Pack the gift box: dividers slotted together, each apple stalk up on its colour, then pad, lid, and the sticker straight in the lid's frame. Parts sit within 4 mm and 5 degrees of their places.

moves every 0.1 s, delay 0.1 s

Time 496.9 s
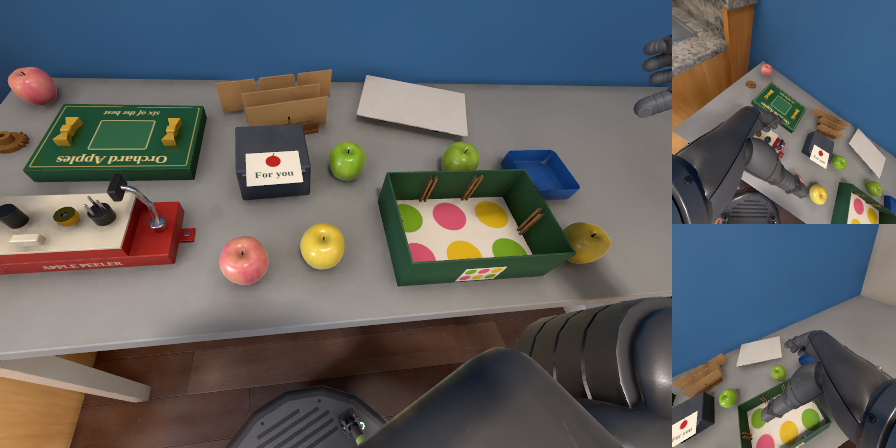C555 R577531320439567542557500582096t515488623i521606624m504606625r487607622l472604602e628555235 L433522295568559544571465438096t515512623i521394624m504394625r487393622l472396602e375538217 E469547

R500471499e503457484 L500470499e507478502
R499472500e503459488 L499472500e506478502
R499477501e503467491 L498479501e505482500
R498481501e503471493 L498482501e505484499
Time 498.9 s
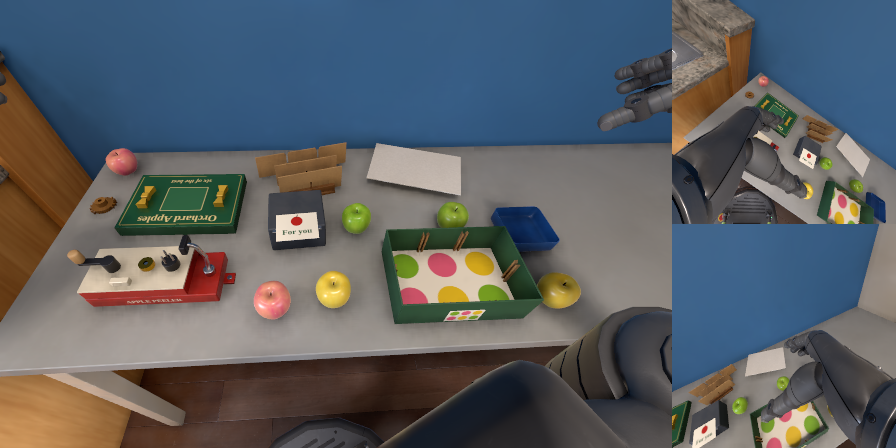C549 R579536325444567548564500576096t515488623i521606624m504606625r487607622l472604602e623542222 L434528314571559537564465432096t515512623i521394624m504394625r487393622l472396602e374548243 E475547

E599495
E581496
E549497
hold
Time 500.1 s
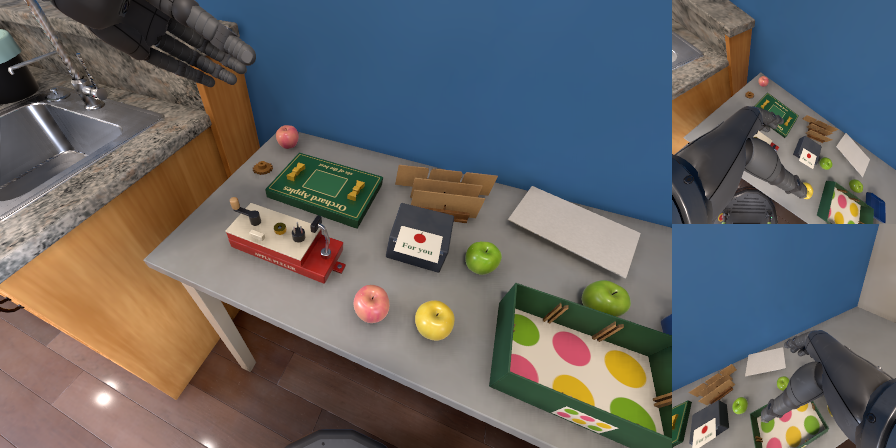C548 R612537282470567567591500541096t515488623i521606624m504606625r487607622l472604602e608542170 L476528335581559503529465411096t515512623i521394624m504394625r487393622l472396602e392548296 E500546

Ri502500500m502500500r501442481l504457504
Rr502440455l507437481
Ri502500500r503461449l506450456
Rr502488467l503478458
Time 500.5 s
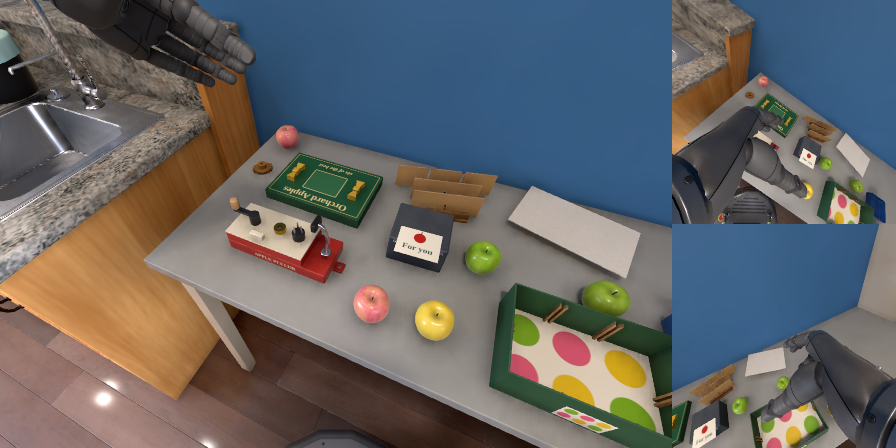C548 R612537282470567567591500541096t515488623i523605624m506606625r489544591l477549597e608542170 L476528335581559503529465411096t515512623i521394624m504394625r487393622l472396602e392548296 E500546

Rr501499489l500499477
Rr500500498l500500494
R499500505499499499500t500503501i500493501m500496500r500501495l500500495e505500504
R497503517498498497500t500509501i500488501m500491500e521501518
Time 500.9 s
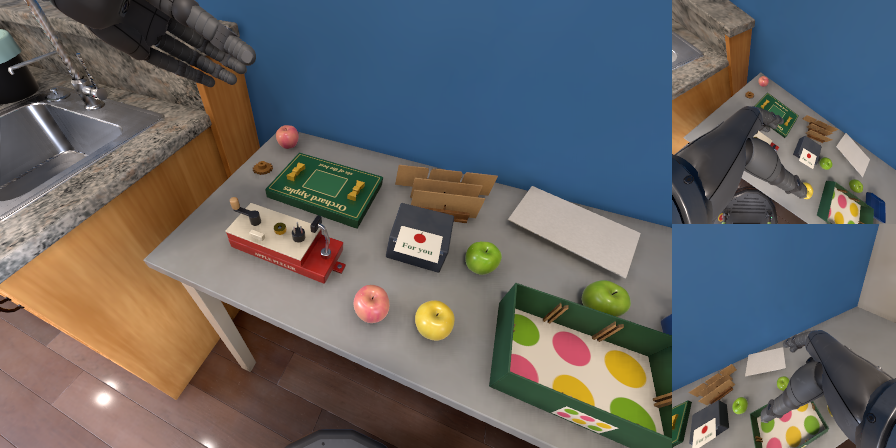C548 R612537282470567567591500542096t515488623i524605624m506606625r490539570l478539563e608542170 L476528335581559503529465411096t515512623i521394624m504394625r487393622l472396602e392548296 E500546

R495507531496496495500t500511501i500486500m500488500e537500536
R492512545494494492500t500512500i500488500m500488500e544492549
R491515553493493490500t500511500i500488500m500488500e541483557
R488516555493492489500t500512500i500487500m500488500
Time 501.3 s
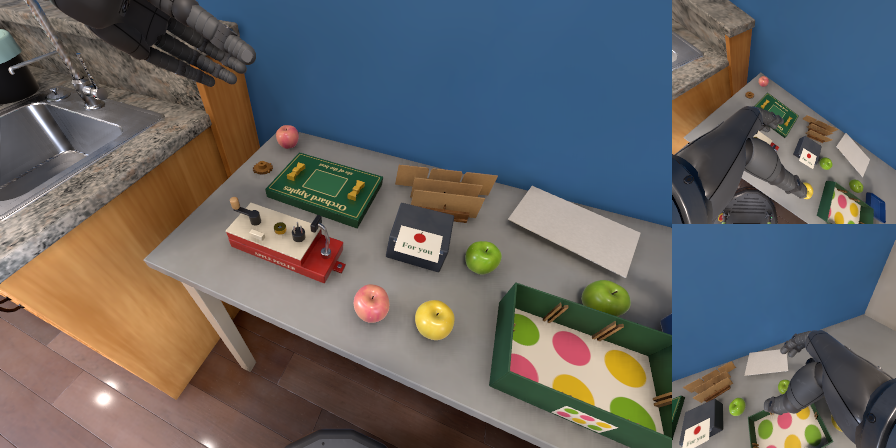C548 R610541295471574561588495548075t515501624i524588625m506592625r490540566l478539559e620541182 L476528335581559503529465411096t515512623i521394624m504394625r487393622l472396602e392548296 E500546

R486517554493492489500t500514500i500488500m501488500
R485519552492492489500t500512500i500488500m501488500
R483522552492492489500t500511500i500495500m500488500
R481524550492492489500t500510500i500495500m500493500
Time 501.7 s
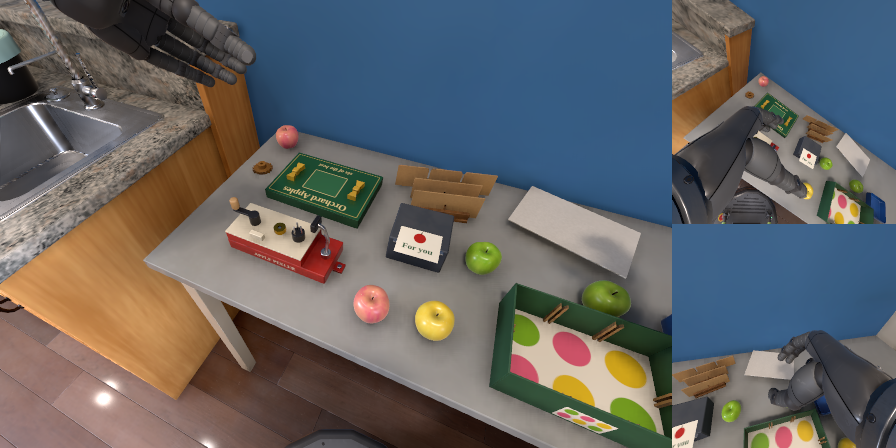C548 R605549316477584549580488558044t515516624i524573625m507577625r490540566l478539559e633536209 L476528335581559503529465411096t515512623i521394624m504394625r487393622l472396602e392548295 E500546

R477527547492492489500t500502500i500497500m500495500
R474531542492491488500t500503500m500497500
R471533539492491488500t500501500m500498500e488548576
R470533538492491488500t500508499i499497499m500496499r500500499l501500499
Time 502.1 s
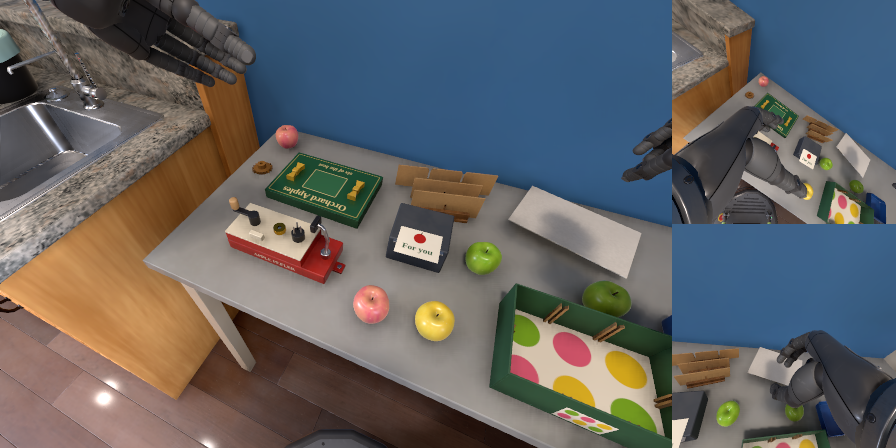C548 R597561333486592536570484569033t515522624i524569625m506570625r490540566l478539559e637552244 L476528335581559503529465411096t515512623i521394624m504394625r487393622l472396602e392548295 E500546

R470531539492491488500t500502500i499500500m500499500r500500501l501500500
R473531540492491488500i500501500
R475530543492490488500r500500501l500500501
R479527546492490488500
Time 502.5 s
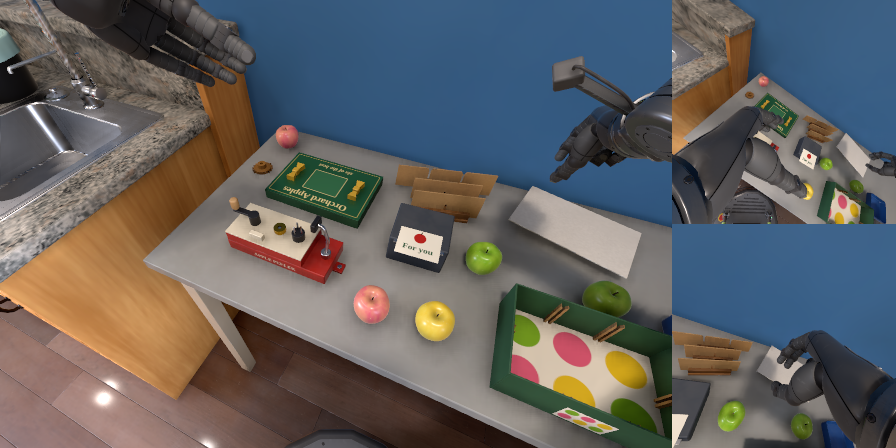C548 R586574349498597524558482580029t515525624i523569625m506569625r490540566l479539559e629565269 L476528335581559503529465411096t515512623i521394624m504394625r487393622l472396602e392548295 E500546

R481525548492490488500
R483523549492491487500
R484523550492491487500
R484522551492490488500
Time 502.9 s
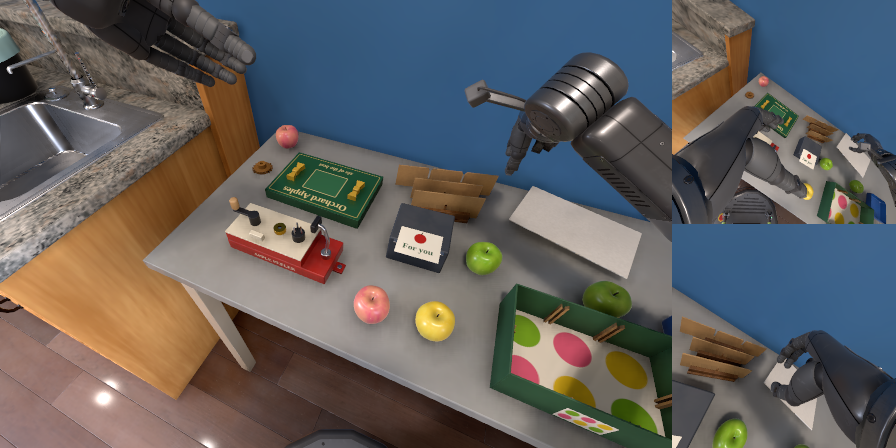C548 R579585368513598512543484589030t515524624i524570625m506569625r490540567l479539560e616570285 L476528335581559503529465411096t515512623i521394624m504394625r487393622l472396602e392548295 E500546

R485521551492490488500
R486520551493490488500
R486521550493491488500
R487523550493491488500
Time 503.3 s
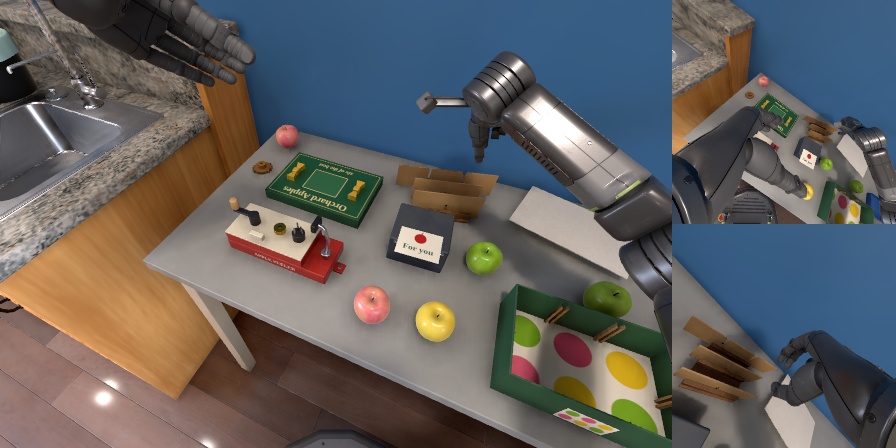C548 R574594389529596502528489595030t515524624i524570625m506569625r490540567l479539560e600570299 L476528334581559503529465411096t515512623i521394624m504394625r487393622l472396602e392548294 E500546

R488527546493491489500
R492537534495493492500
R496544521498496496500
R500541509500498498500
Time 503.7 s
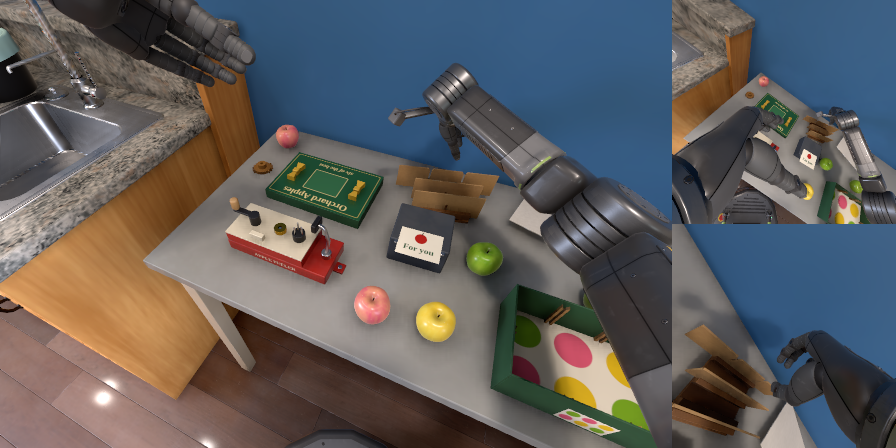C548 R570607405542591496517496598030t515524624i524570625m506569625r490540567l479539560e579567309 L476528334581559503529465411096t515512623i521394624m504394625r487393622l472396602e392548294 E500546

R502530502
R502516499501500501500
hold
hold
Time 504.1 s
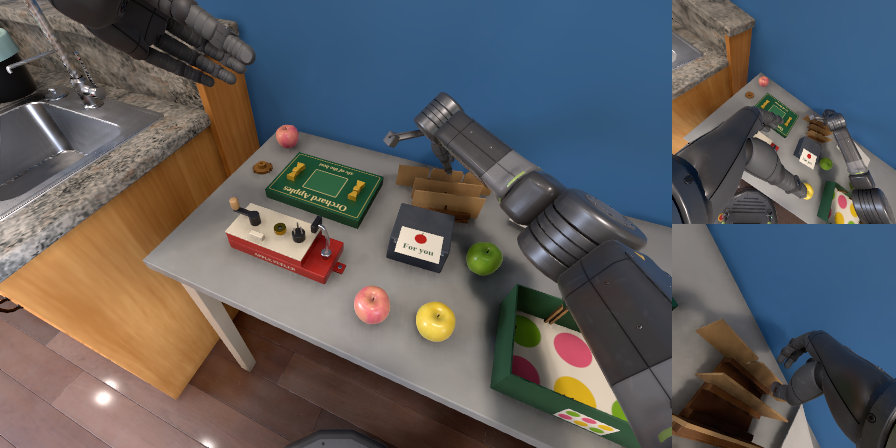C548 R569618406543590497516496599030t515524624i524570625m506569625r490540567l479539560e574572310 L476528334581559503529465411096t515512623i521394624m504394625r487393622l472396602e392548294 E500546

R501499499
hold
hold
R501498498
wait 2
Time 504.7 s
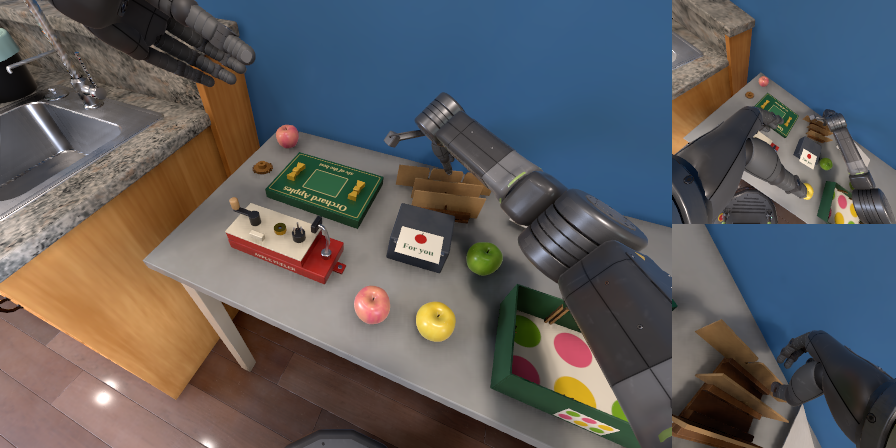C548 R570618406543590497516496599030t515524624i524570625m506569625r490540567l479539560e574572309 L476528334581559503529465411096t515512623i521394624m504394625r487393622l472396602e392548294 E500546

hold
R500506499t500504500i500497500m500496500
R500514499t500505500i500496500m500495500
R500518499t500505500i500496500m500495500
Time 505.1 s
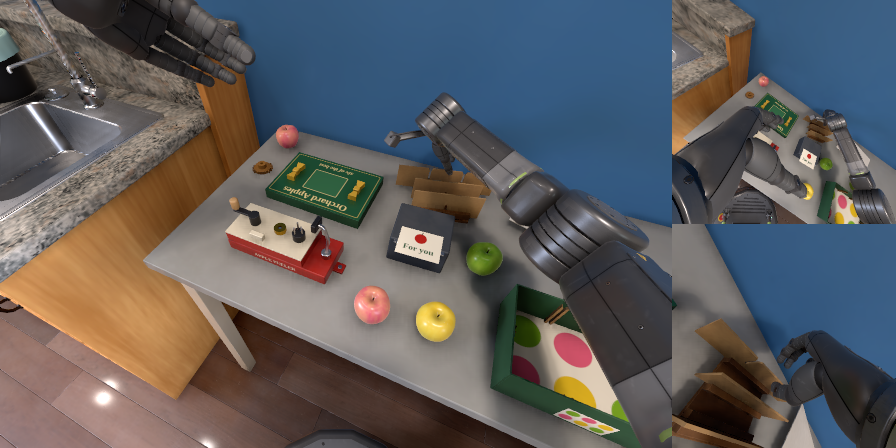C548 R570618406543590497516495599029t515525624i524569625m506568625r490540567l479539560e574572309 L476528334581559503529465411096t515512623i521394624m504394625r487393622l472396602e392548294 E500546

R501516499t500505500i500495500m500495500
R501510499t500504500i500495500m500495500
Rt500504500i500495500m500495500
Rt500504500i500495500m500495500
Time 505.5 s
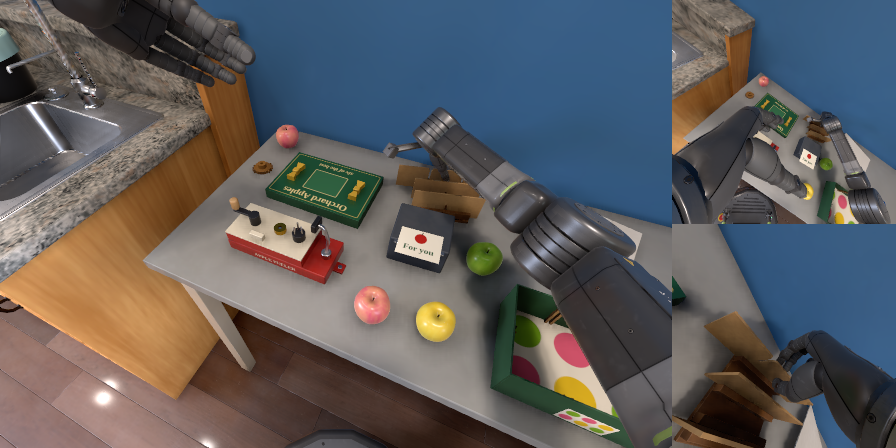C548 R570625406543590497516496599016t515531624i524563625m506562625r490540567l479539560e572575309 L476528334581559503529465411096t515512623i521394624m504394625r487393622l472396602e392548294 E500546

R500498498t500504500i500495500m500495500
Rt500505500i500495500m500495500
Rt500505500i500495500m500494500
Rt500505500i500495500m500495500
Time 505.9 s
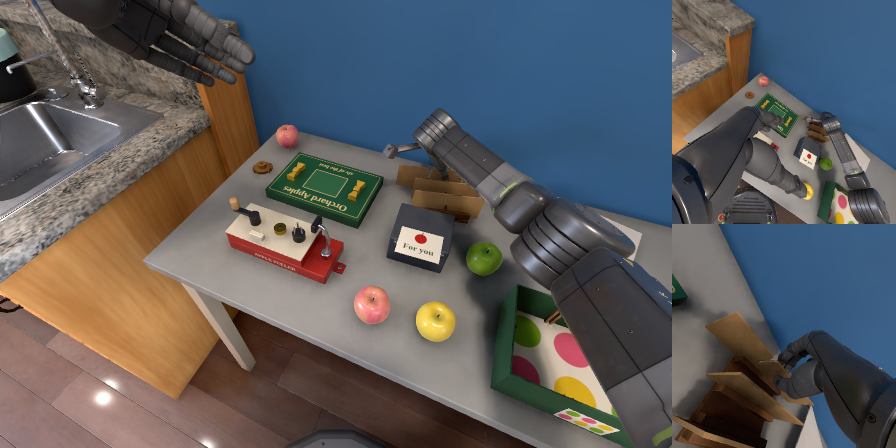C548 R570625406543590497516496599005t515536625i524557625m506555626r490540567l479539560e572575309 L476528334581559503529465411096t515512623i521394624m504394625r487393622l472396602e392548294 E500546

Rt500501500i500495500m500499500
Rt500504498i500499499m500498498r500500499
Rt501509496i499498498m499496497r500500497l500500498
Rt501513496i499497498m499494497l501500497
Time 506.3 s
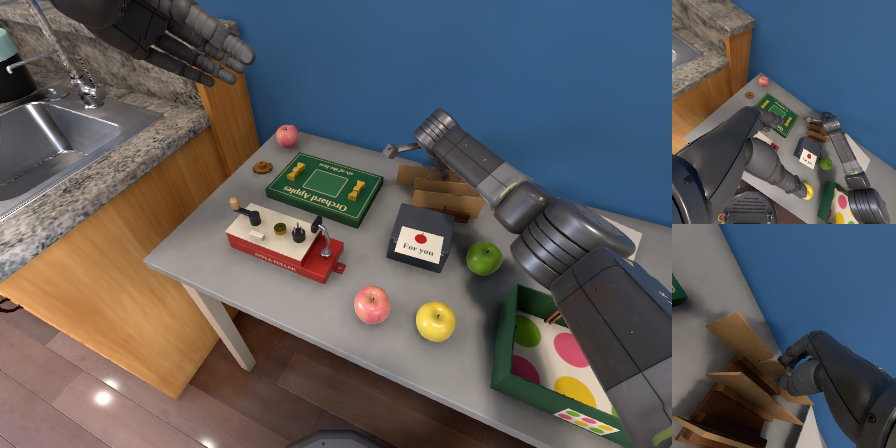C548 R570625406543590497516496599001t515537625i524553626m507553626r490540566l479539560e572575309 L476528334581559503529465411096t515512623i521394624m504394625r487393622l472396602e392548294 E500546

Rr500500497
Rr500500497l501501497
Rt501510496r500500497
R501497499r500500497l500500498
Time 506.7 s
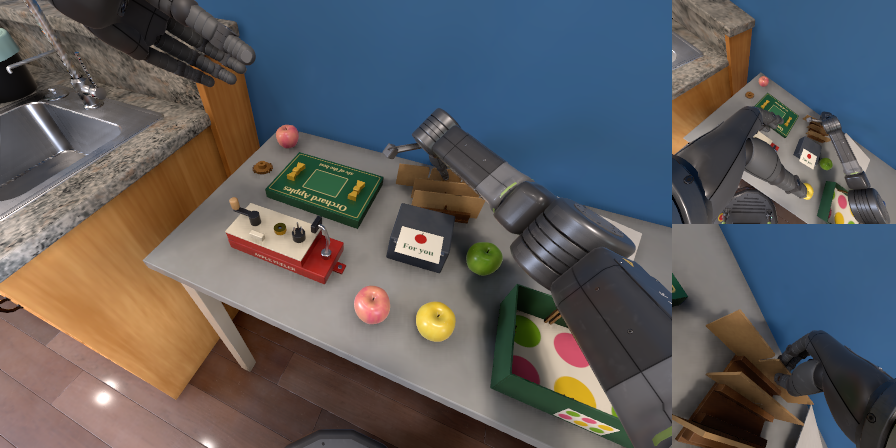C548 R570625406543590497516496599000t515540624i524553625m506553626r490540563l479539557e572575309 L476528334581559503529465411096t515512623i521394624m504394625r487393622l472396602e392548294 E500546

R501486499m500493496r500500497l500500498
R500472499
R500457499r500501497l500501498e508480504
R500450499
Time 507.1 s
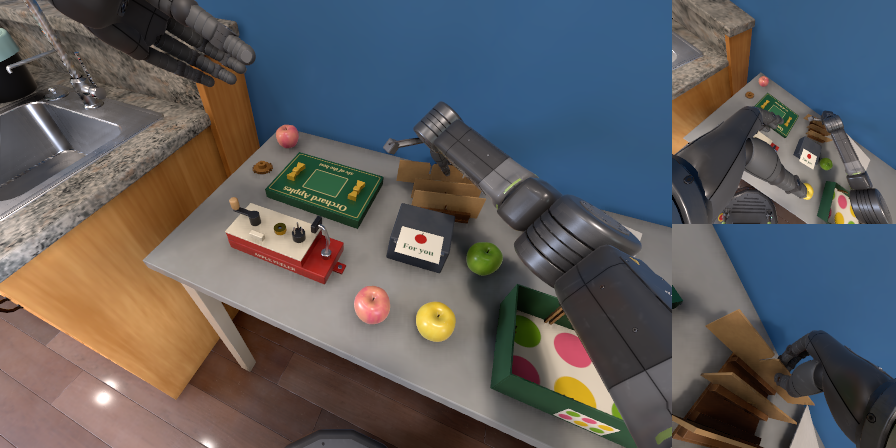C548 R570620406543590497516495599000t515539624i524553625m507553625r491540559l479540554e574573309 L476528334581559503529465411096t515512623i521394624m504394625r487393622l472396602e392548294 E500546

R501454499
R500466498m499495498r499501499l500501498
R501481499
hold
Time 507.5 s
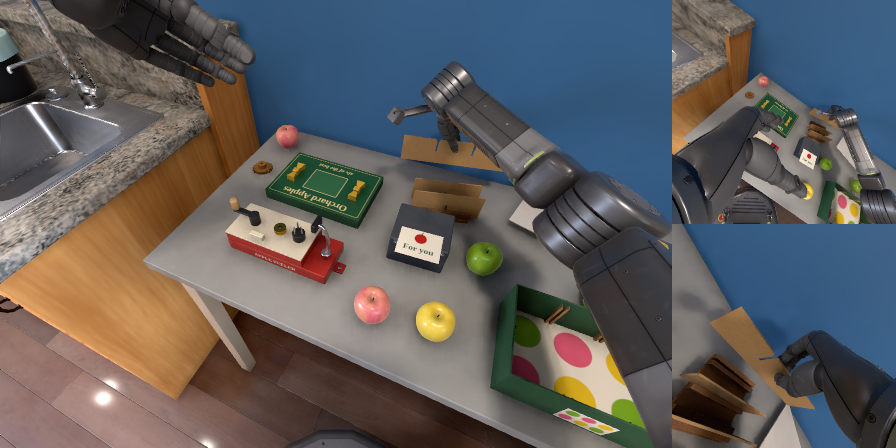C548 R570603406543590497516495599000t516539624i524553625m507552625r490541557l479541552e576565311 L476528334581559503529465411096t515512623i521394624m504394625r487393622l472396602e392548294 E500546

R500498499i499496498r500501499
hold
hold
hold
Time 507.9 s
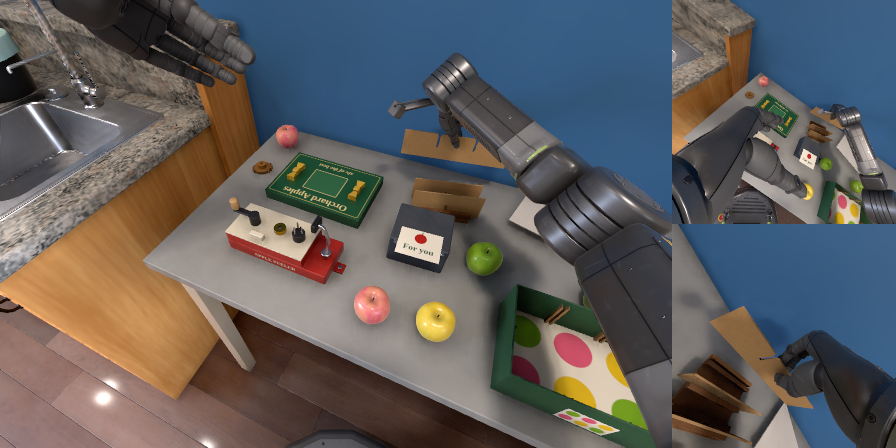C548 R570601406543590497516496599000t516539624i524554625m507553625r490542556l478541551e576564311 L476528334581559503529465411096t515512623i521394624m504394625r487393622l472396602e392548294 E500546

B500500499
B501504492
B503511477
B505518461
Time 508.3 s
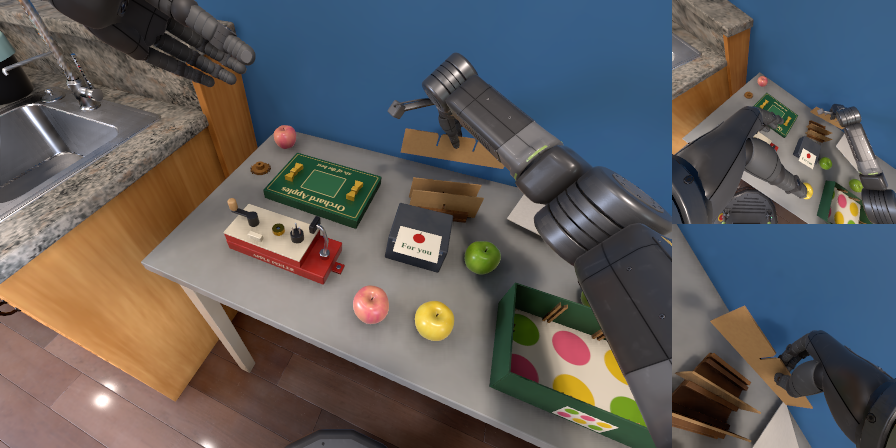C548 R569601406542591497516496599000t516539624i524554625m507553625r490542556l478541551e575565311 L476528334581559503529465411096t515512623i521394624m504394625r487393622l472396602e391548294 E500546

B508524448
B510528439
B510531434
B510531432
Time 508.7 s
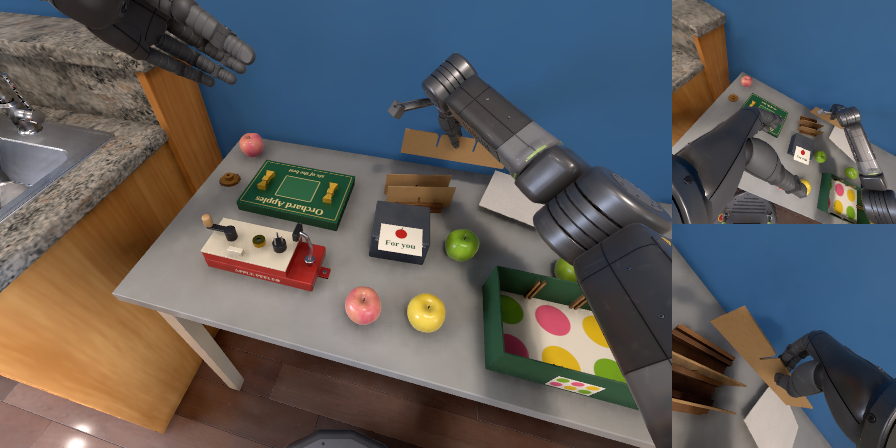C548 R570601406543590497516496599000t516539624i524554625m507553625r490542556l478541551e576564312 L476528335581559503529465411096t515512623i521394624m504394625r487393622l472396602e392548291 E500546

B510530434
B509527441
B507523451
B505516464
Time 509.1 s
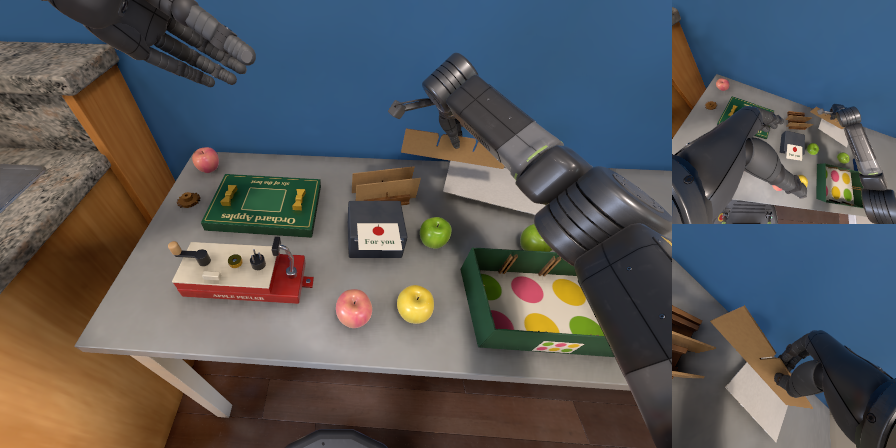C548 R570601406543590497516496599000t516539624i524554625m507553625r490542556l478541551e576564312 L476528334581559503529465411096t515512623i521394624m504394625r487393622l472396602e393548292 E500546

B503509480
hold
hold
hold
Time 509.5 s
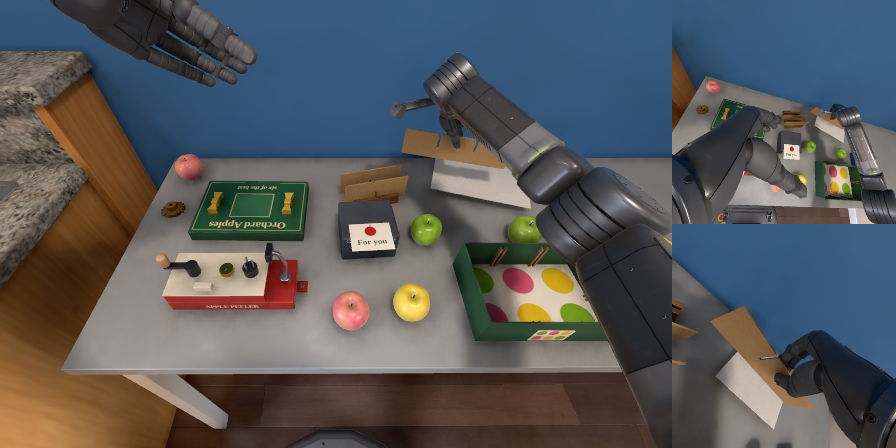C548 R570601406542590497516496599000t516539624i524554625m507553625r490542556l478541551e577565310 L476528334581559503529465411096t515512623i521394624m504394625r487393622l472396602e393548294 E500546

hold
hold
hold
Rm499494497r500501500
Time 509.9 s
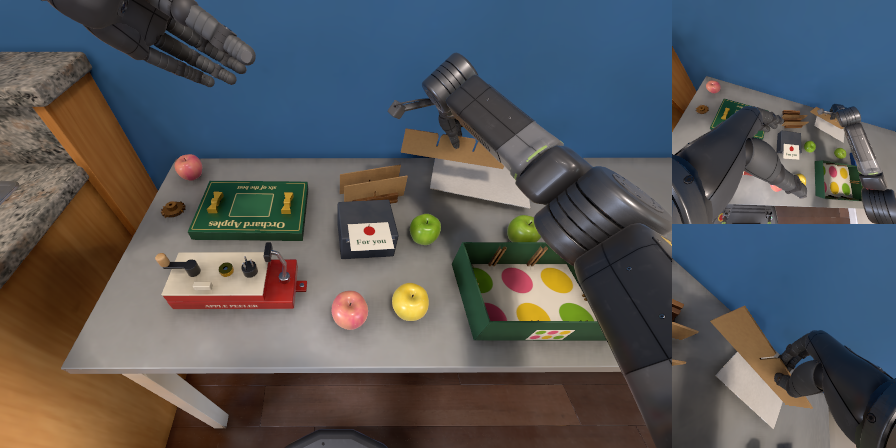C548 R570601406543590497516496599000t516539624i524554625m507553625r490542556l478541551e576565311 L476528334581559503529465411096t515512623i521394624m504394625r487393622l472396602e392548294 E500546

hold
hold
R504497486500499500500
R508494472500498500500
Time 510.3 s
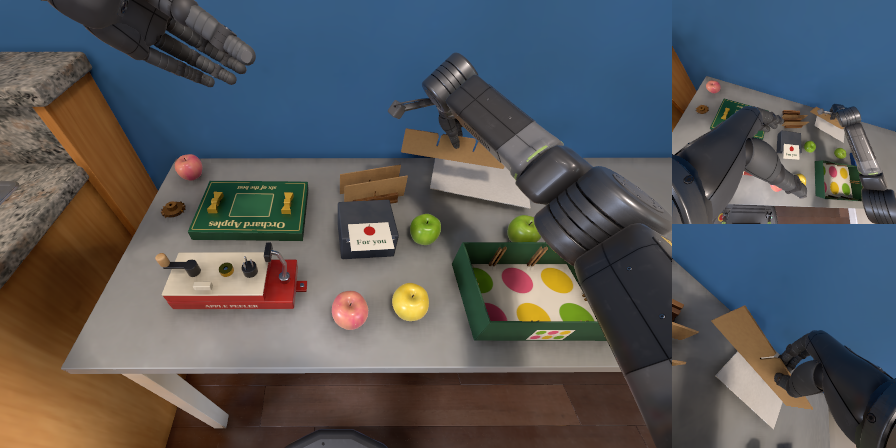C548 R570601406543590497516495599000t516539624i524554625m506553625r490543556l478541551e576565311 L476528334581559503529465411096t515512623i521394624m504394625r487393622l472396602e392548294 E500546

R514492457500496499500
R517490448500495499500
R518490444499495499500
R517489443499496499500e548502468
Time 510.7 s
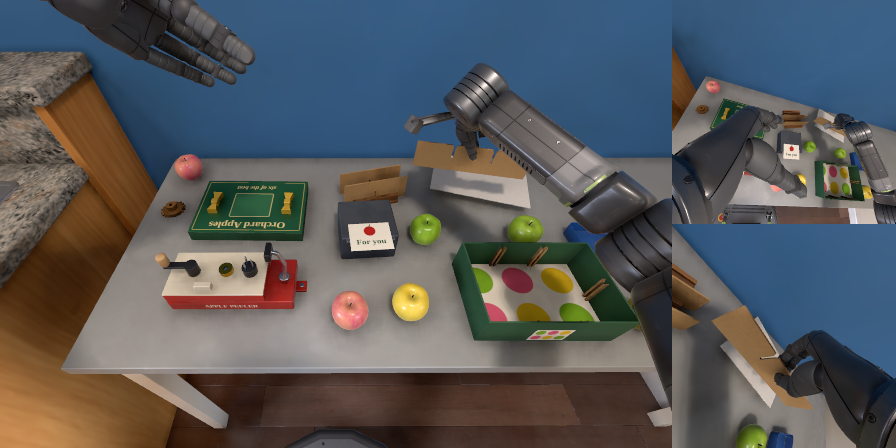C548 R575598389544590500510495599000t516539624i524554625m506552625r490543556l478541551e594569303 L476528334581559503529465411096t515512623i521394624m504394625r487393622l472396602e392548294 E500546

R517489443499496499500
R517489443499495499500
R517489443499495499500
R517489443499495499500
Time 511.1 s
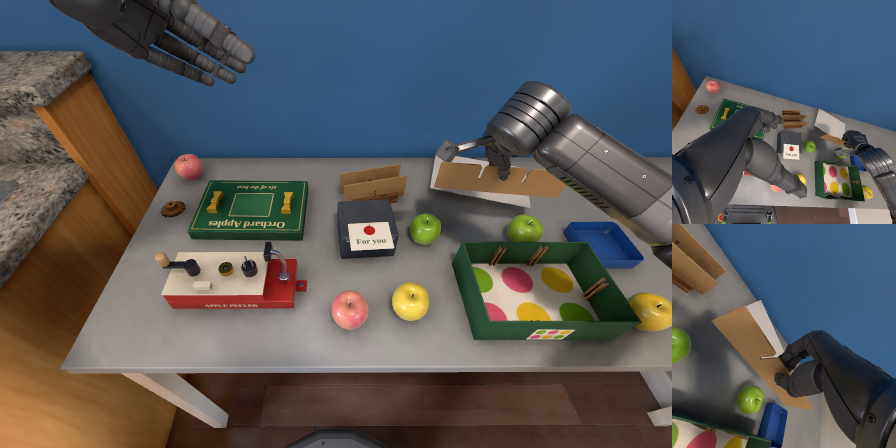C548 R582594367545589503503495600000t516539624i524554625m506552625r490543556l478541551e613570289 L476528334581559503529465411096t515512623i521394624m504394625r487393622l472396602e392548295 E500546

R517490443499496499500
R517490443498496499500e532484456
R516491444499495499500
R516495445499495499500
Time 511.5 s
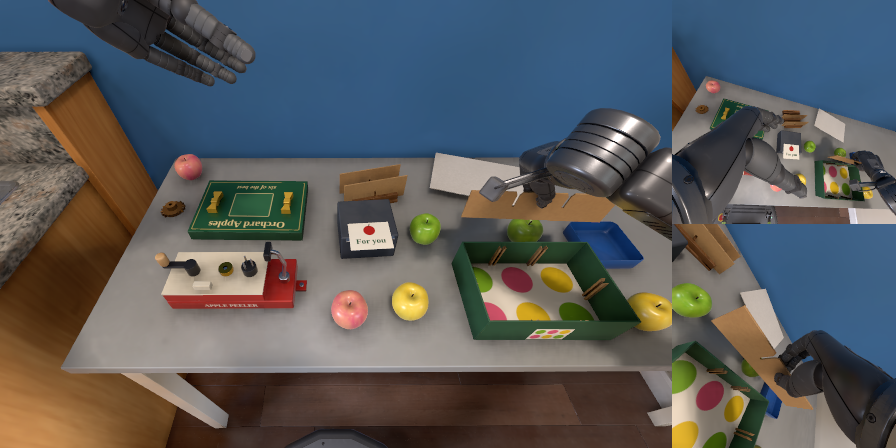C548 R589590345546588506497495600000t516539624i524554625m506552625r490543556l478541551e626566272 L476528334581559503529465411096t515512623i521394624m504394625r487393622l472396602e392548295 E500546

R514511452499496499500
R511527462499497500500
R506535478
R502530491t500509497
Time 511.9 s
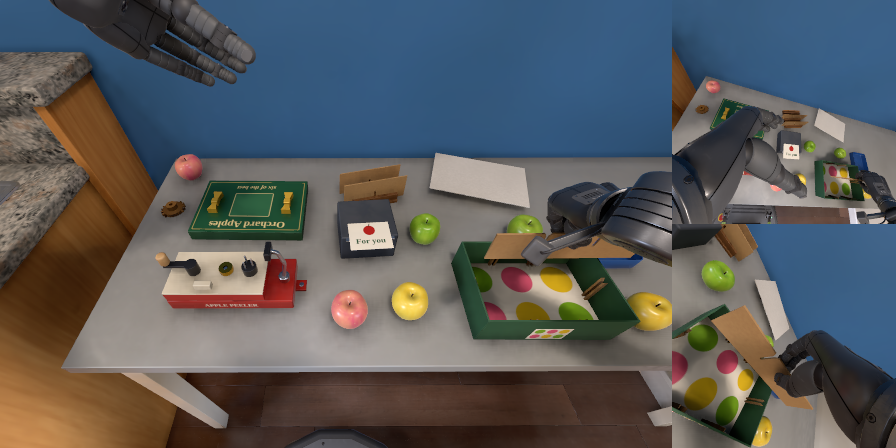C548 R594597328547588508491496600000t516539624i524554625m506552625r490543556l478541551e635559253 L476528335581559503529465411096t515512623i521394624m504394625r487393622l472396602e392548295 E500546

R499518499
hold
R499500500
hold
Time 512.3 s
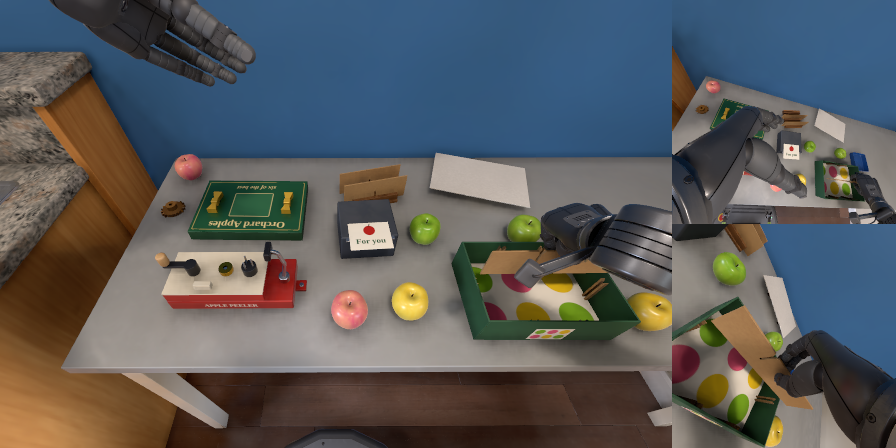C548 R594603327546588508491496600000t515539624i524554625m506552625r490543556l478541551e636560249 L476528335581559503529465411096t515512623i521394624m504394625r487393622l472396602e392548295 E500546

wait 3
R499499500
hold
R499498500
R499498500
hold
hold
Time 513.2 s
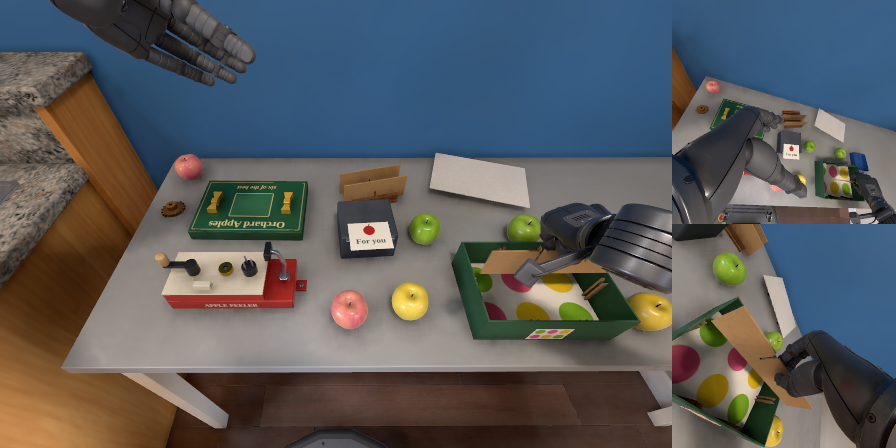C548 R594603327546588508491496600000t515539624i524554625m506552625r490543556l478541551e636560250 L476528335581559503529465411096t515512623i521394624m504394625r487393622l472396602e392548295 E500546

R499504500
R499508500500499499500
R499508500
R499506500
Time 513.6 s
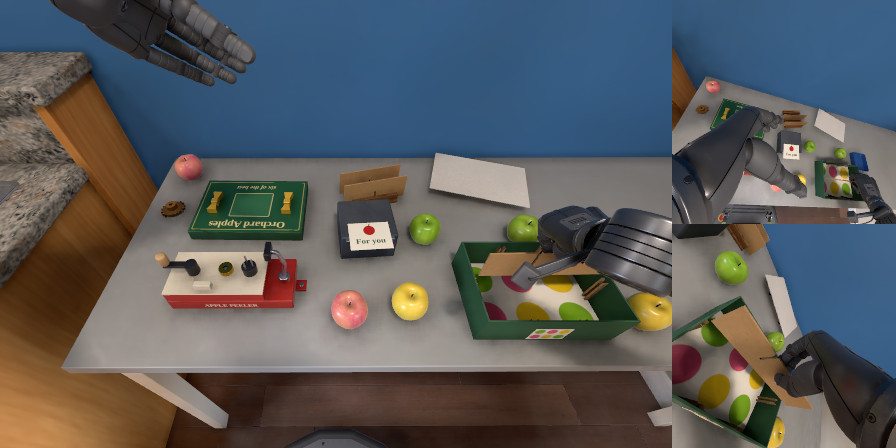C548 R594605327547588508490496599000t515539624i524554625m506552625r490543556l478541551e636560250 L476528335581559503529465411096t515512623i521394624m504394625r487393622l472396602e392548295 E500546

R499505500
R499505500
R498503500
R497501499
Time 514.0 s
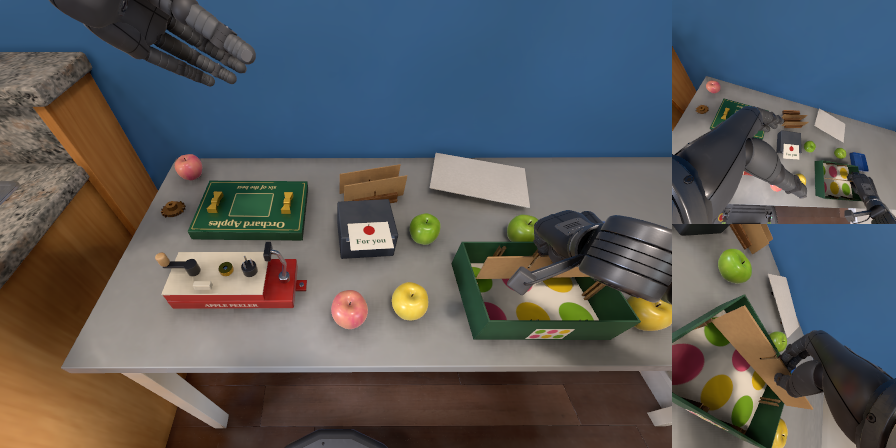C548 R594608327547588508490496599000t515539624i524554625m506552625r490543556l478541551e636561250 L476528335581559503529465411096t515512623i521394624m504394625r487393622l472396602e392548295 E500546

R498500499500500501500
R500501499500500502500
R501502500500500503500
R501502500500500503500
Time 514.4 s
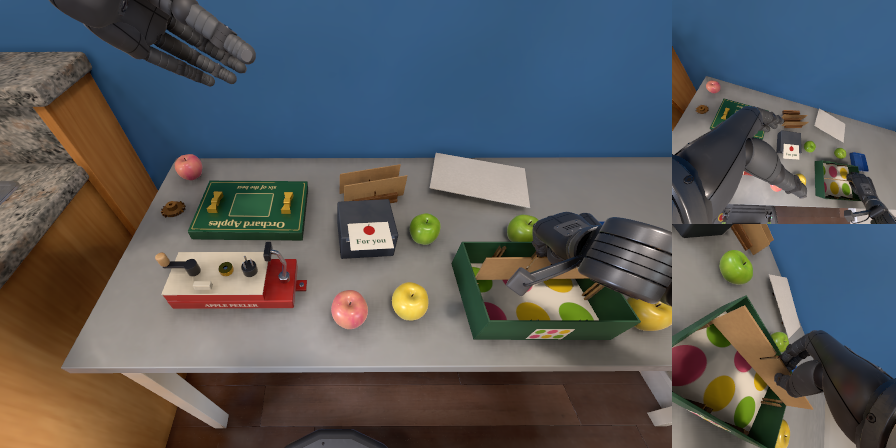C548 R594609327545589508490496599000t515539624i524554625m506552625r490543556l478541551e636561250 L476528335581559503529465411096t515512623i521394624m504394625r487393622l472396602e392548295 E500546

R501502499
R501503499
R500505499
R500507500
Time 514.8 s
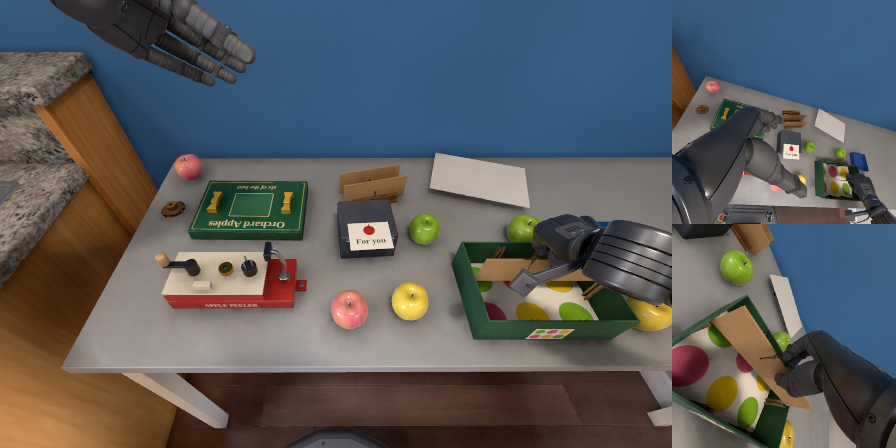C548 R594610327543590508490496599000t515539624i524554625m506552625r490543556l478541551e636560249 L476528335581559503529465411096t515512623i521394624m504394625r487393622l472396602e392548295 E500546

R499509500
R499508500
R499505500
hold
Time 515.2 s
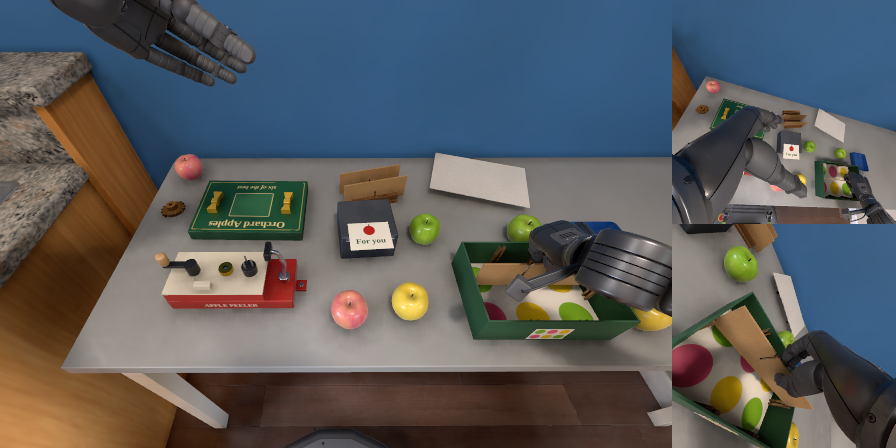C548 R594614327544590508490496599000t515539624i524554625m506552625r490543556l478541551e636561249 L476528335581559503529465411096t515512623i521394624m504394625r487393622l472396602e392548295 E500546

hold
hold
R499506499
R500513499
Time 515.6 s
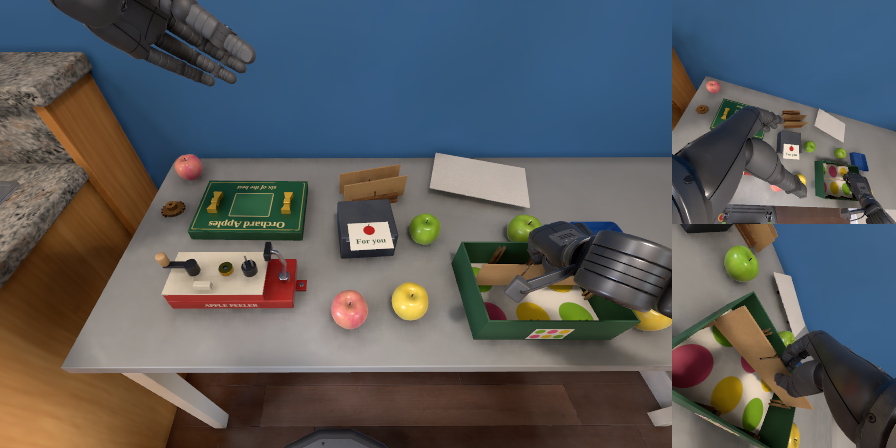C548 R594614327544590508490496599000t515539624i524554625m506552625r490543556l478541551e636562249 L476528335581559503529465411096t515512623i521394624m504394625r487393622l472396602e392548295 E500546

R500517499
R499517499501500501500
R499516499
R500514499
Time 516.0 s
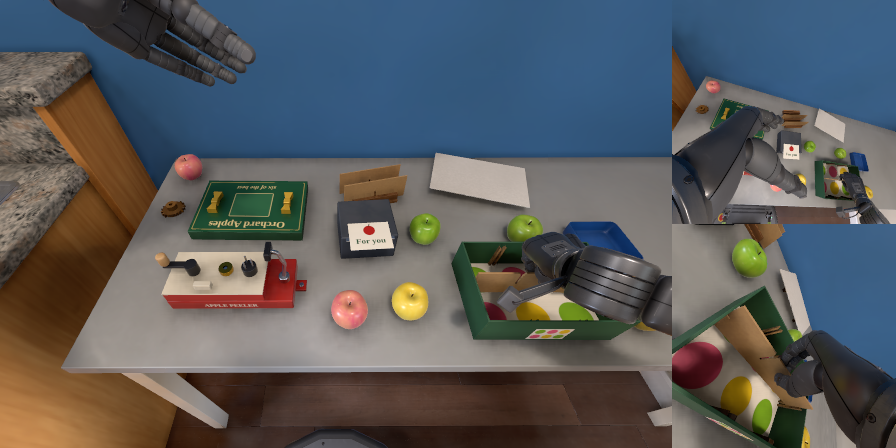C548 R594621327543590508490495599000t515539624i524554625m506552625r490543556l478541551e636564249 L476528335581559503529465411096t515512623i521394624m504394625r487393622l472396602e392548295 E500546

R500512499
R499509499
R499505499
hold
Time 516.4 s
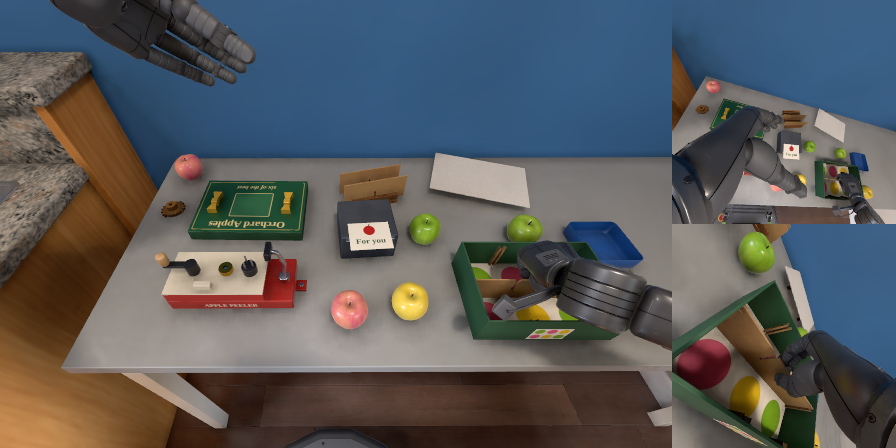C548 R594626327543590509490495599000t515539624i524554625m506552625r490543556l478541551e635565249 L476528335581559503529465411096t515512623i521394624m504394625r487393622l472396602e392548295 E500546

hold
R500499500t499507498i499497499m500495497
R500498500t500502499i500499499m500498499
Rt500499500i500501500m500501500
R500495500t500499500i500501500m500502500
R499485500t500498500i500502500m500502500
R499475499t500498500i500503500m500502500
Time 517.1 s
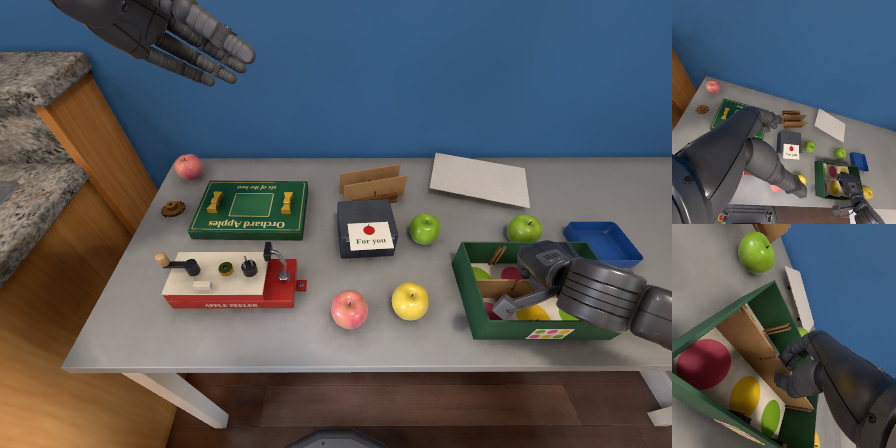C548 R594625327543590508490495599002t515538624i524555625m506554625r490543556l478541551e635565249 L476528335581559503529465411096t515512623i521394624m504394625r487393622l472396602e392548295 E500546

R499470499t500494500i500506500m500507500r500499501l500499501
R500472499t500493500i500507500m500509500r500498504l501497503
R500482499i500506500m500508500l500498505
Rr500499507
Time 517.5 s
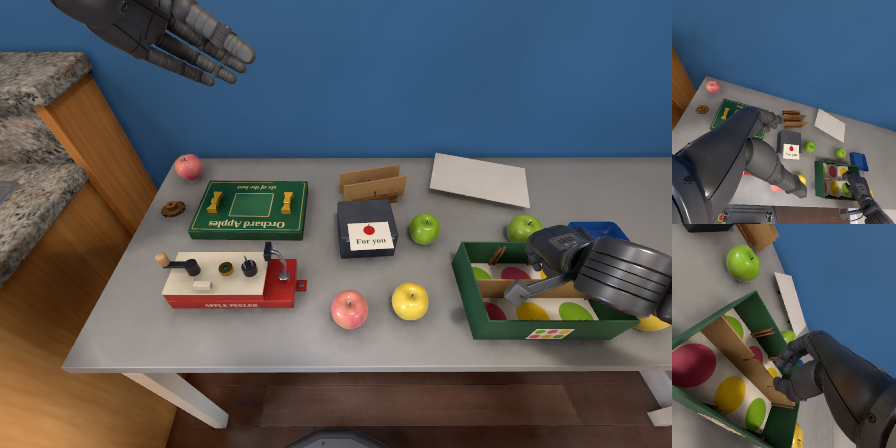C548 R594615327543590509490495599015t515531624i524561625m506562625r490541559l479539553e636562248 L476528335581559503529465411096t515512623i521394624m504394625r487393622l472396602e392548295 E500546

R499499500i500502501l500500502
Rr500500504l500501503
R499499500r500500502
R495498505t500495500i500505500m500505500r500500502l500500503
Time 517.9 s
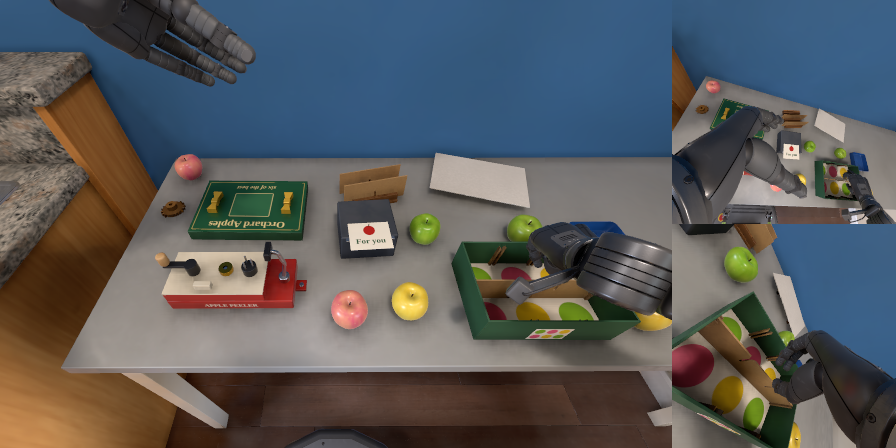C548 R594614327543590509490495599020t515530624i524564626m506564625r490541564l478539557e636561248 L476528335581559503529465411096t515512623i521394624m504394625r487393622l472396602e392548295 E500546

R487496515500499502500e495509517
R478494527499498504500
R470493537499498506500l501500501
R465492542499498507500
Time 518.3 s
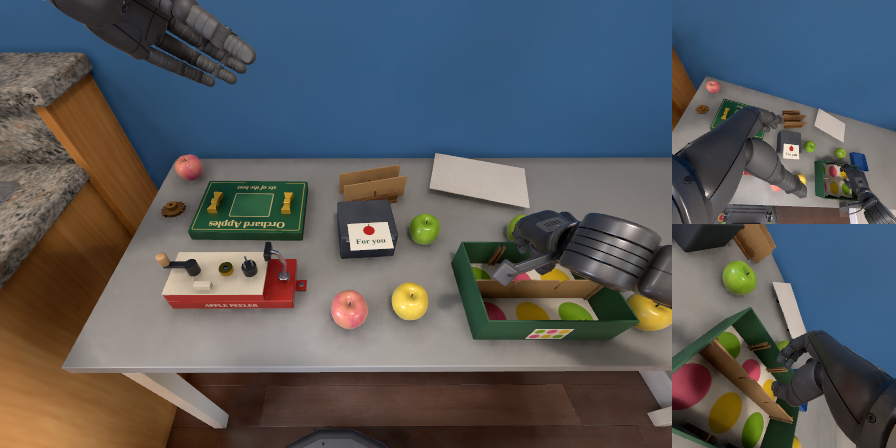C548 R588613335539592508489496599029t515525624i524569625m506569625r490540566l478539559e634565254 L476528335581559503529465411096t515512623i521394624m504394625r487393622l472396602e392548295 E500546

R464491544499497507500
R464491544499497507500
R465491543500497507500
R465491542500497507500e471507539
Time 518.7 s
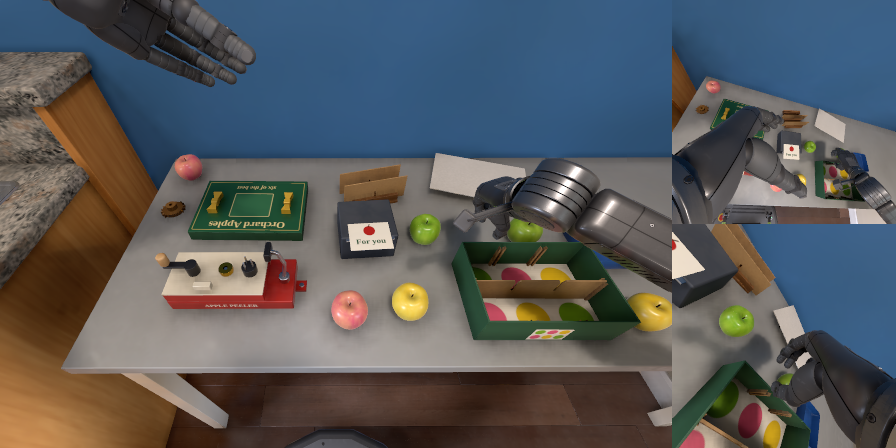C548 R573610352530595507486497599029t515525624i524569625m506569625r490541566l479539560e625574272 L476528335581559503529465411096t515512623i521394624m504394625r487393622l472396602e392548295 E500546

R465491542500498506500e469503538
R465492542500498507500
R465492543500497507500
R465492543499497507500
